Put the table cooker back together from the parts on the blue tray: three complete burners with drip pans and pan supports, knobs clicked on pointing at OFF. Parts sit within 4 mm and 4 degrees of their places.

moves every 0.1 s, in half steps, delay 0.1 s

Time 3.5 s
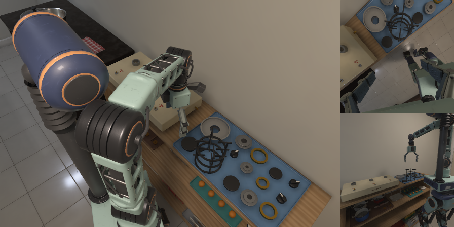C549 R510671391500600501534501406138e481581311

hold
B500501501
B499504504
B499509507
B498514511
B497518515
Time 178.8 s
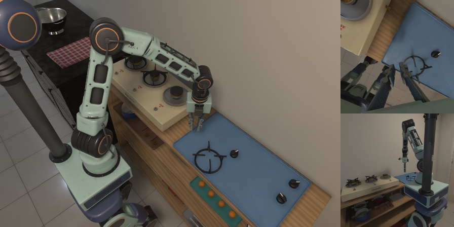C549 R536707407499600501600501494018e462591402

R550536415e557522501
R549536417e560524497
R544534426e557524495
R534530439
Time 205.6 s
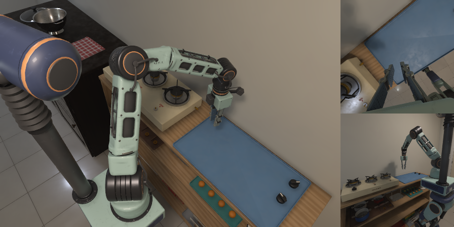C549 R560699413503600503534502406024e479600383

R589508439499510498500
R591512438499510498500e563522509
R591514438500510496500e563526509
R588516441500510496500e566526506
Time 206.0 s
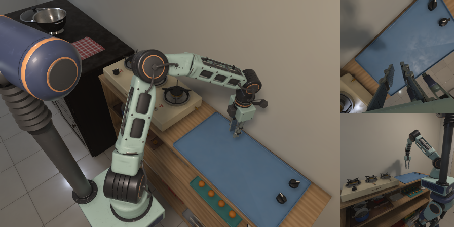C549 R580702399505600503527501404024e494604384

R589518443501510497500e572530501
R590524442501510497500e575534497
R589526443501510497500e576538493
R587528444500510496500
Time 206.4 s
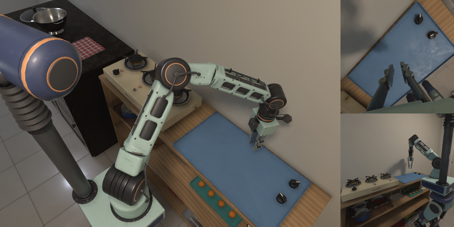C549 R597706388506600503521502402024e507610384

R589532445500510496500
R588536448499508498500
R588538448499508498503
R587540449500508496500e573558472
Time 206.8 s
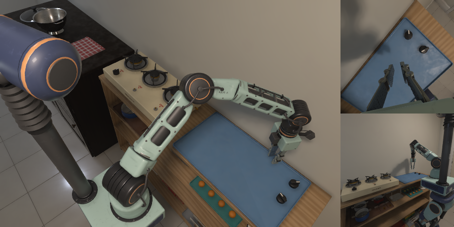C549 R619714375507600502513501401027e529624379

R585542449500510496500e570564467
R580544454500508496500e566564462
R572542459501506497500e558562457
R554532469501506497500
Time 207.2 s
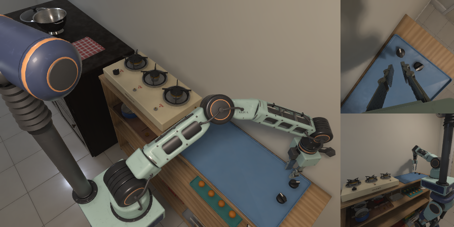C549 R635722366508600501508501400027e541635373

R536522482
R521514493
R512510497
hold
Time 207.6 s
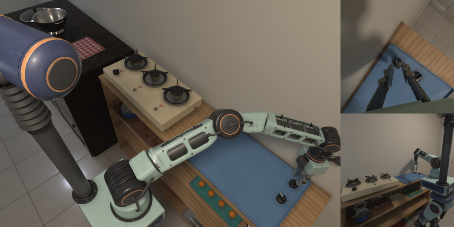C549 R643727362509600502505501400027e549644365

R500500500
hold
hold
hold
R500518500499502498500
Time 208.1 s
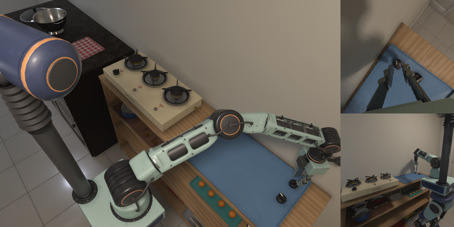C549 R643727362509600502505501400027e549644366

R501534502499504498500
R501536502
R502526499
R502518499
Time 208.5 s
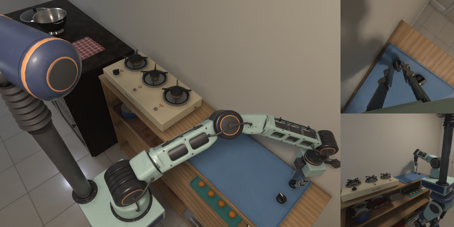C549 R643733362510600501504501400027e550647367

R500514500
hold
hold
R500504500501500502473
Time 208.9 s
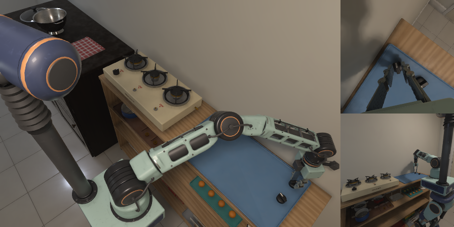C549 R643735362510599501504501400027e550647367

hold
R499504498500500500500
hold
hold
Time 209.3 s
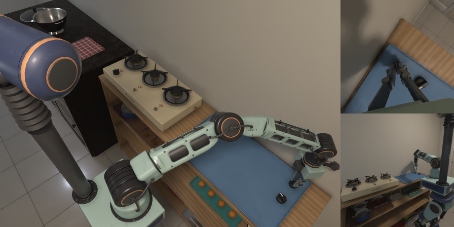C549 R643736362510600502504501400011e550648366

hold
hold
hold
R500488500
R497472503
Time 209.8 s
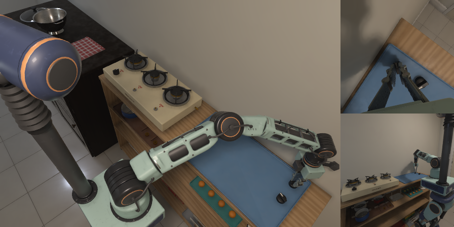C549 R643736362510599502504501400011e550647366

R485456511500498500500
R470450520500496500500
R447448532500496500500e450442544
R427450543498494501500e434434553
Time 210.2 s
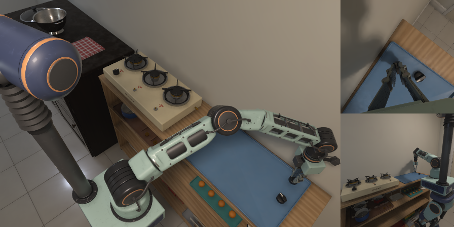C549 R638726365510599502506502400011e543637372

R417456550498492501500e426432550
R412462554499492503500e423436543
R410468553499492503500e422444537
R410472553499490503500e422448530
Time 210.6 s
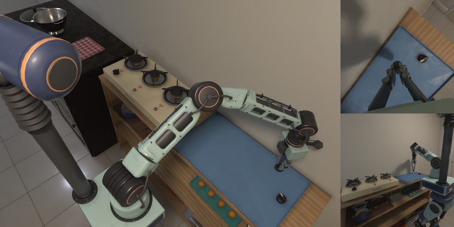C549 R622718374511599503511501401011e530625380

R410474553501490502500e419450525
R410476553501490502500
R408478554499490503500
R408480554498490501500
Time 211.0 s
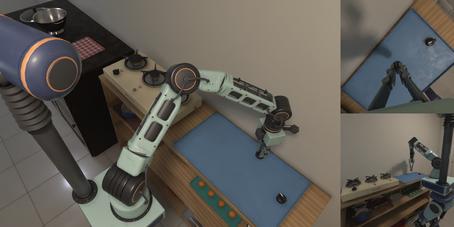C549 R599712387510599504519502402011e507611385

R408482554500490500500
R406484550501490502500e421468500
R406488548499490503500
R406490550499490503500
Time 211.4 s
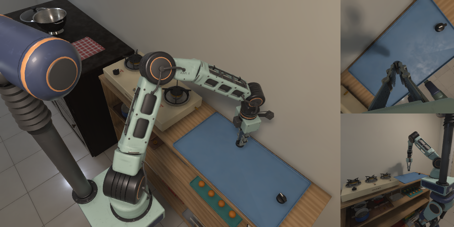C549 R578708399510599504527502404011e489603385

R406492550499490503500
R406494550500490500500
R408498554500490500500e435486487
R407500557501490502500e439492492
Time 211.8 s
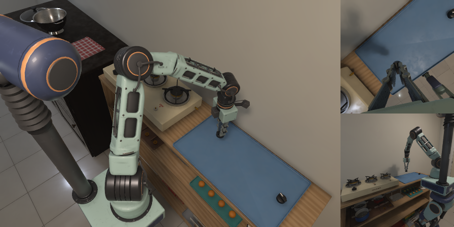C549 R560707408510599505533501406011e478599382

R409502560501490502500
R411502561501490502500
R411502561498490501500
R412502563500488500500
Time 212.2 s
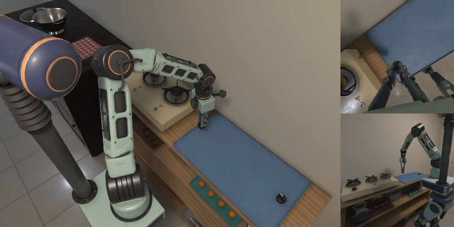C549 R540707421509599505540501408011e465597379

R414502567501488502500e456508500
R414500567501490502500e457514506
R416500568501490502500e459514507
R416500568501490502500
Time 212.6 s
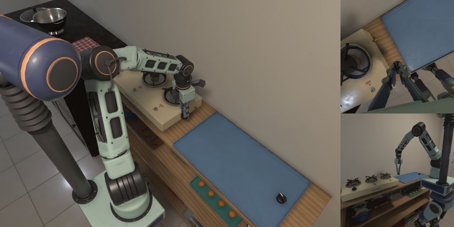C549 R520707435508600505547501412011e454599379

R415502566500490500500
R415502566502490499500
R414502569503490501500
R415500570501490502500e467528519
